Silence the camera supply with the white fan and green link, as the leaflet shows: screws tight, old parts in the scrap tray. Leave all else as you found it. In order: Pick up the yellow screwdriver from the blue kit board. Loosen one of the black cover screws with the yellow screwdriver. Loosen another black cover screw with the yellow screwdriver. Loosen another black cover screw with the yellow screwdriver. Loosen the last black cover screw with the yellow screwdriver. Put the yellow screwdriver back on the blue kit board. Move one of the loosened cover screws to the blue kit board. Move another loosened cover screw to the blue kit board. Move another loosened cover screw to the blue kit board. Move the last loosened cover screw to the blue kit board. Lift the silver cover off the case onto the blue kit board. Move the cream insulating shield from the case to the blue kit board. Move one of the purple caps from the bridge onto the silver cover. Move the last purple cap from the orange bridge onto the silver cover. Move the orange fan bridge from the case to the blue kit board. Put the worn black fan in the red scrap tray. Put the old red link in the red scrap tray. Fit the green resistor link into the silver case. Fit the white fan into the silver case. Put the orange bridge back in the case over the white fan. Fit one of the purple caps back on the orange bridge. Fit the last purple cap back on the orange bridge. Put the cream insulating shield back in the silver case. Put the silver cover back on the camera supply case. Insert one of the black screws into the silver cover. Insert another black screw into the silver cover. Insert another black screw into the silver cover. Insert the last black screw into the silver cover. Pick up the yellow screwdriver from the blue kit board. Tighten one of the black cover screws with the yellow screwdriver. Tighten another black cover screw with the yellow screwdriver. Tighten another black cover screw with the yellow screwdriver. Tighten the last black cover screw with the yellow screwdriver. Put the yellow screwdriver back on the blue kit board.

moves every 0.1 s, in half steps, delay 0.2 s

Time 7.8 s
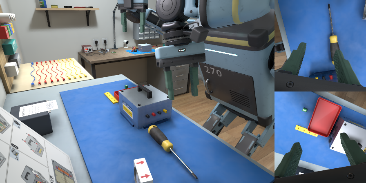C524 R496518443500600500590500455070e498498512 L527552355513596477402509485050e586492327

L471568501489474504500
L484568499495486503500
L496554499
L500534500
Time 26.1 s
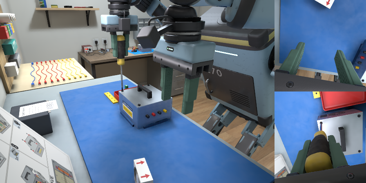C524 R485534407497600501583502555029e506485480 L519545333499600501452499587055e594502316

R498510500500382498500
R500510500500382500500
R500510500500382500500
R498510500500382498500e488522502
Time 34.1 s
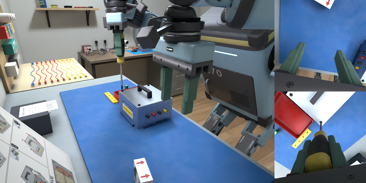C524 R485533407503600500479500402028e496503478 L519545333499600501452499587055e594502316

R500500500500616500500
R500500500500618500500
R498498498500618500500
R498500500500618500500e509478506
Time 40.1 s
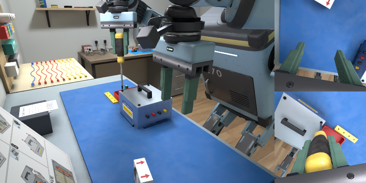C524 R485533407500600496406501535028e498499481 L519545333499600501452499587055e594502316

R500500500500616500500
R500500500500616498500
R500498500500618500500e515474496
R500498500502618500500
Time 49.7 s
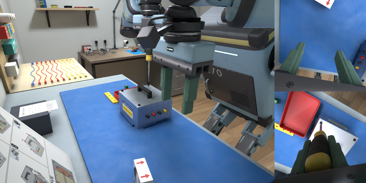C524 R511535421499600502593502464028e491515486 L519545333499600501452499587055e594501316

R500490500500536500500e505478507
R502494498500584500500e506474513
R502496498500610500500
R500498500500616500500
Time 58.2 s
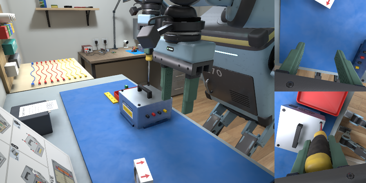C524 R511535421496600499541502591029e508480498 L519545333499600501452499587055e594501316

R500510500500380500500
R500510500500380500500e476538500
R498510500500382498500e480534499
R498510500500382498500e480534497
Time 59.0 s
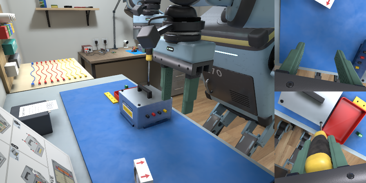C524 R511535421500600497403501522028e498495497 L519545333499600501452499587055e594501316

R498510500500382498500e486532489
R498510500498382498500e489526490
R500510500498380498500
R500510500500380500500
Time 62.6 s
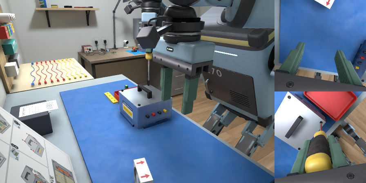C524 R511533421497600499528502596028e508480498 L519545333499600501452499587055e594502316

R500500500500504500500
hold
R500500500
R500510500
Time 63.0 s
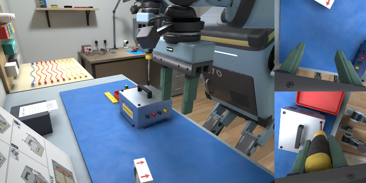C524 R511533421497600500555502584028e510478498 L519545333499600501452499587055e594502316

R500518500500492500500e486514500
R500514500500450500500
R500510500500406500500
R498510500500386498500
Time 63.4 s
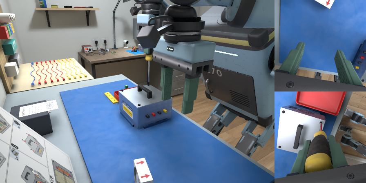C524 R511535421497600500548502588029e509479498 L519545333499600501452499587055e594501316

R498510500500382498500e473538502
R498510500500382498500e478534500
R500510498500382500500e476538498
R500510498500382500500e476538496
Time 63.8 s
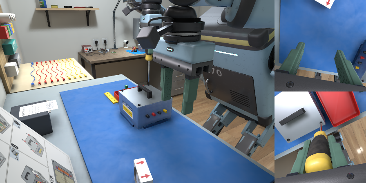C524 R511535421498600498467501594028e503486498 L519545333499600501452499587055e594501316

R498510500500380498500e478538496
R498510500498380498500e481536495
R500510500498382500500
R500510500498382500500
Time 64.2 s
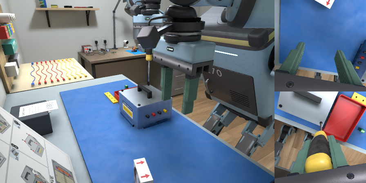C524 R511535421500600497405501533028e499493497 L519545333499600501452499587055e594501316

R500510500500380500500
R500510498500380500500e488528488
R498510498500382498500
R498510500500382498500
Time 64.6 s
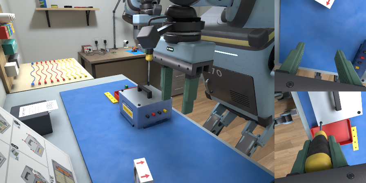C524 R511535421501600498415500447028e495500495 L519545333499600501452499587055e594501316

R500510500498380498500
R500510500498380498500e489532490
R500510500500382500500e492526487
R500510500500382500500e492528487
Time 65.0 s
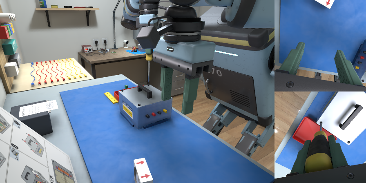C524 R511535421502600500489501401028e493506492 L519545333499600501452499587055e594501316

R498510500500380498500e492530485
R498510500500380498500e494526487
R498508500500390498500
R500498500500432500500
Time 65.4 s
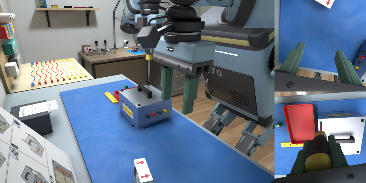C524 R511535421500600502570501429028e492511488 L519545333499600501452499587055e594501316

R500490500500482500500
R500490500500544498500
R500494500500594498500e506474513
R500498500500612500500
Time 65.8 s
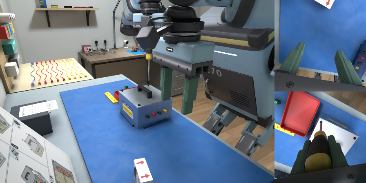C524 R511533421500600502590501457028e492513487 L519545333499600501452499587055e594501316

R502498500500616500500
R502500498500618500500
R500500498500616500500e507476519
R500500500500616500500
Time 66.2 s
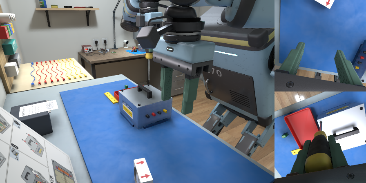C524 R511533421502600501527501404028e493508489 L519545333499600501452499587055e594501316

R500498500500618500500
R500498498500618500500e511470516
R500500498500616500500
R500500500500616500500
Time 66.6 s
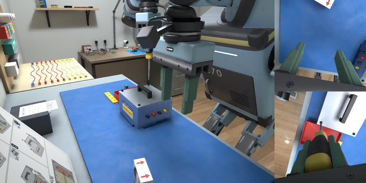C524 R511533421502600499442501419028e494503493 L519545333499600501452499587055e594501316

R498500500500618500500e514470514
R498498500500618500500
R500498500500616500500
R500500500500616500500e519468509
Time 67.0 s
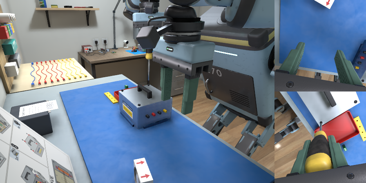C524 R511533421501600497400501495028e497496496 L519545333499600501452499587055e594501316

R500500500500618500500
R500500500500618500500
R500500500500616500500e524464502
R500500500500616500500
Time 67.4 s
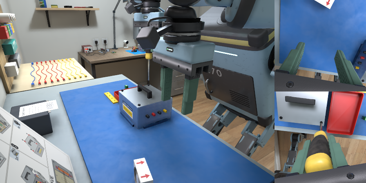C524 R511533421499600497433502575028e501489498 L519545333499600501452499587055e594501316

R500498502500618500500
R500498502502618500500e529464497
R500500500502608500500
R500500500500566500500
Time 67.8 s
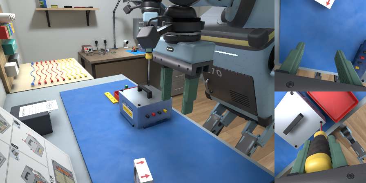C524 R511533421497600499517502599028e506482498 L519545333499600501452499587055e594501316

R500500500500524500500
hold
hold
R500508500
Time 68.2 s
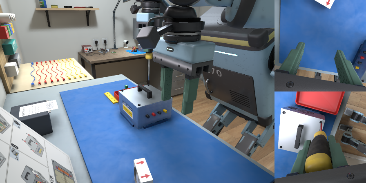C524 R511533421497600500555501584028e510478498 L519545333499600501452499587055e594501316

R500518500500492500500
R500514500500450500500
R500510500500406500500
R498510500500388498500
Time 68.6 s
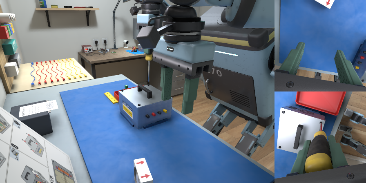C524 R511534421497600500549502587029e510478498 L519545333499600501452499587055e594501316

R498510500500384498500
R500510500500384500500
R500510498500384500500
R498510498500382498500e478534498
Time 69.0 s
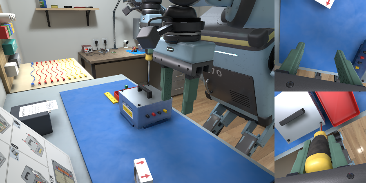C524 R511534421497600498468501595028e504486498 L519545333499600501452499587055e594501316

R498510500500382498500e480534499
R500510500498384498500e480536497
R500510500498384500500e481538495
R500510500500382500500e483534491
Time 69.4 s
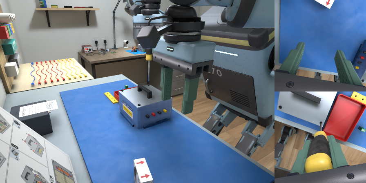C524 R511534421499600497407500536028e499492497 L519545333499600501452499587055e594501316

R500510498500382498500e485532491
R500510498500382498500
R500510500500382498500
R500510500498384498500
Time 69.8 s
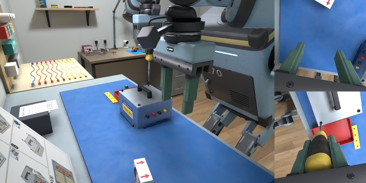C524 R511534421501600498408500461028e496499495 L519545333499600501452499587055e594501316

R498510500498384498500e489528490
R498510500500382498500
R500510500500390500500
R500510500500432500500
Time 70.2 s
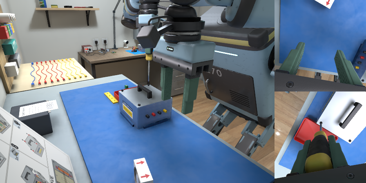C524 R511534421502600500483501402028e494505492 L519545333499600501452499587055e594501316

hold
hold
R498510500500498498500
hold
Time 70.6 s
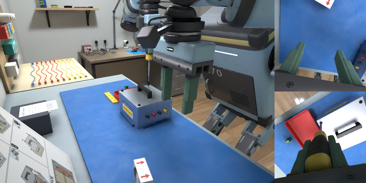C524 R511534421501600501523501403028e493508490 L519545333499600501452499587055e594501316

hold
R500494500e505484505
R500478498500506500500e509472506
R503472496500542500500e510472504
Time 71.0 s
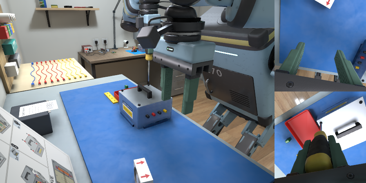C524 R511534421502600501524501403028e493508490 L519545333499600501452499587055e594501316

R505480495500580500500e512470504
R506488489500596500500e512470504
R509490485500598500500e512470498
R512492480500600500500e515468494
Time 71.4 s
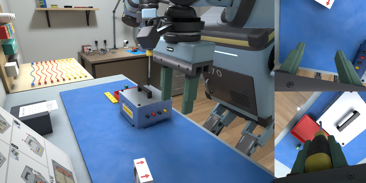C524 R512530420502600500483501401028e495502491 L519545333499600501452499587055e594501316

R512494476500600500500e518466491
R513494472500600500500
R515494470500600500500
R517496468500600502500
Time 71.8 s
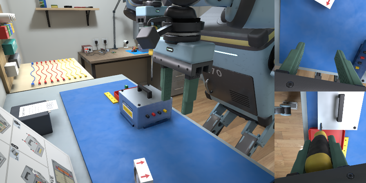C524 R514528416502600499420501440028e498495489 L519545333499600501452499587055e594501316

R518496466500598502500e526464478
R520498465500598500500e530462477
R518498465498600500500e531464475
R518500466500598500500e531466473
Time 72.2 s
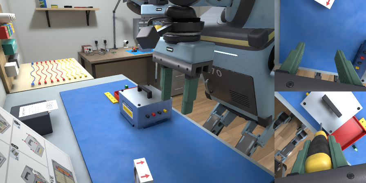C524 R518527408500600497401500512028e503488485 L519545333499600501452499587055e594501316

R517500468500596500500e527474470
R515502470500596500500e514494468
R515502472500596500500e506506466
R515504474500596500500e505506468
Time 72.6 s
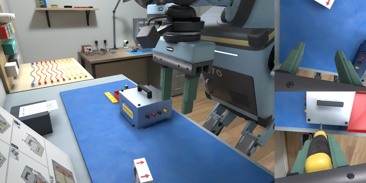C524 R522527401498600497435501576028e510481478 L519545333499600501452499587055e594501316

R514504476500598500500e505508468
R512506480500598500500e505508472
R509508481500600500500e506504477
R506510487500600500500
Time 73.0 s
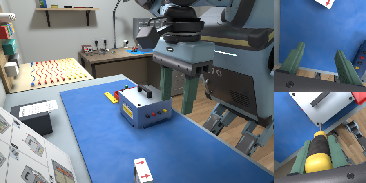C524 R525528395497600499504501600028e511482471 L519545333499600501452499587055e594501316

R505512493500598500500
R503508496500566500500
R502502500500524500500
R500500500500504500500
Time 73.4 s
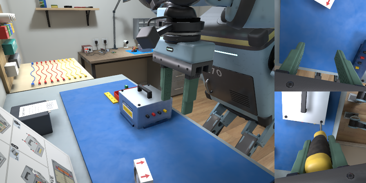C524 R526531393497600501569502572028e514481468 L519545333499600501452499587055e594501316

hold
hold
R500506502500500500500
R500516502
R500522502
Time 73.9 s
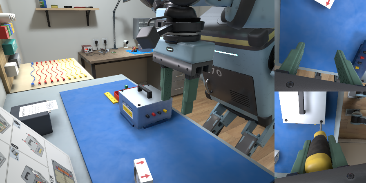C524 R526531392497600501573502569028e514480468 L519545333499600501452499587055e594501316

R500522500500498500500
R500514500500460500500e476532496
R500508500500414500500e465548494
R498508500500390500500
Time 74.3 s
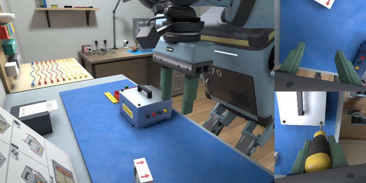C524 R526535393498600501572501569029e513481468 L519545333499600501452499587055e594501316

R498508500500386498500
R498508500500390500500
R498508500500394500500
R498508500500394500500e490518496
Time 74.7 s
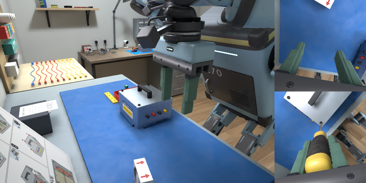C524 R526535393497600499507502600028e507490467 L519545333499600501452499587055e594501316

R500504500500390500500e492516499
R500504500500384502500
R500504500500382500500
R498504500500384500500
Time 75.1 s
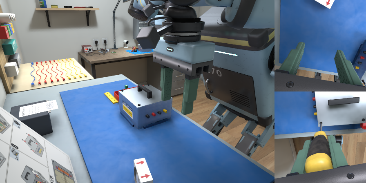C524 R526535393499600497432501573028e504495466 L519545333499600501452499587055e594502316

R500504500500384500500
R500504500500384502500
R500504500500384502500e493526491
R498504500500384500500
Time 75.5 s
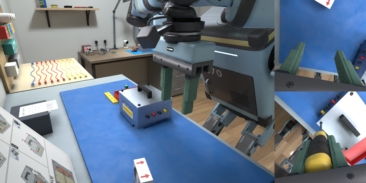C524 R526535393501600497400501494028e502502464 L519545333499600501452499587055e594501316

R498504500500384500500
R498504500500384500500
R498504500498384500500e497520491
R498504502498384500500
